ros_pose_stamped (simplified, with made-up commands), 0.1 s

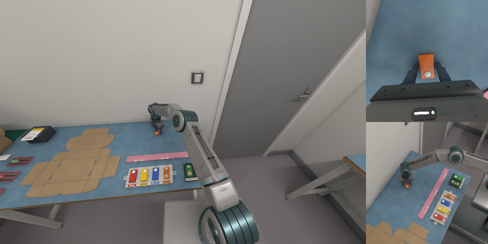R 682 305 14, 0 0 -100, -74 -68 0, 48. Base. Camera 6 146 734, 73 -4 -68, -5 -100 0
pose: {position: {x: 0.6818, y: 0.3050, z: 0.0144}, orientation: {x: -0.915, y: 0.403, z: -0.001, w: 0.001}}
gripper: {position: 0.0481}
base: {forward: 0.0000, left: 0.0000, turn_left: 0.000}

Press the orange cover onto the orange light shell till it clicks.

pose: {position: {x: 0.6819, y: 0.3051, z: 0.0141}, orientation: {x: -0.915, y: 0.403, z: -0.001, w: 0.002}}
gripper: {position: 0.0281}
